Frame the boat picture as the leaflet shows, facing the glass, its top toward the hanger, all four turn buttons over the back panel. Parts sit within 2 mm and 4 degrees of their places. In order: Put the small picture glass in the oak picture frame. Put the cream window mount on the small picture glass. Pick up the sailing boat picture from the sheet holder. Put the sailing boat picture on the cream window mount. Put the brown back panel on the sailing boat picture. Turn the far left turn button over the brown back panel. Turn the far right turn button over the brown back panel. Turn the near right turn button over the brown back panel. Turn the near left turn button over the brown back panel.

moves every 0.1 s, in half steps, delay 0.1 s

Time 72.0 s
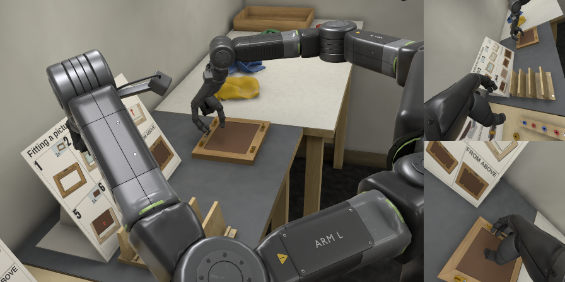C530 R489662560533594490410534528042t525523625i525582626m507578626r490540567l479539560e574604558 L451603421500600500528500404060t515490625i524416626m507416626r490459566l479461559e494594344

Rt535560461i501549476m498567479r493575548l486542544
Rt501562455i500529480m498551476r492604511l479576523
Rt486542468r496579483l485573494
Rt490517486i501507493m499504496r500524487l494535487
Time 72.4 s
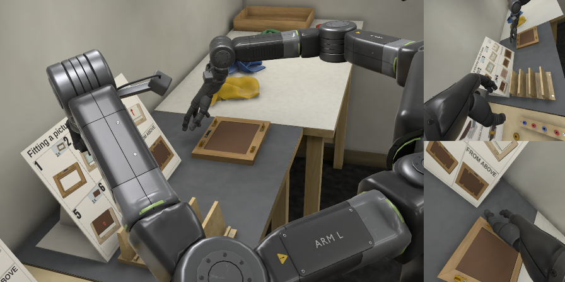C530 R489662560533594490410534528034t568594580i526637603m505649607r482627612l461597603e574604558 L451603421500600500528500404060t515490625i524416626m507416626r490459566l479461559e494594344

Rt496501500i501501500m500490508r501501499l499511491
Rt497491511i502491508m500445522r501477514l501495504
Rt490485517i502476519m501402496r504426510l508458514
Rt480481517i502474518m501408454r507403471l517424493
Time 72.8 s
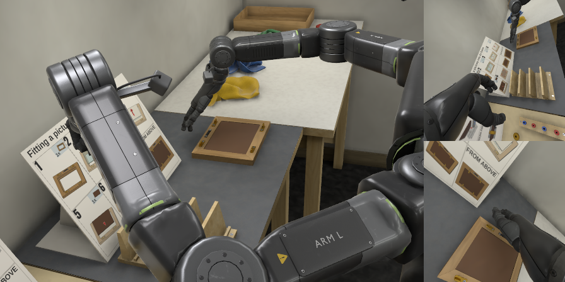C530 R489662560533594490410534528011t556598581i528634606m505613625r483624614l460614594e574604558 L451603421500600500528500404060t515490625i524416626m507416626r490459566l479461559e494594344

Rt480485510i501481511m499449442r506431440l516432462
Rt484492504i500490505l516469453
Rt493496500l505495471
Rt499497501m500501494l500501492
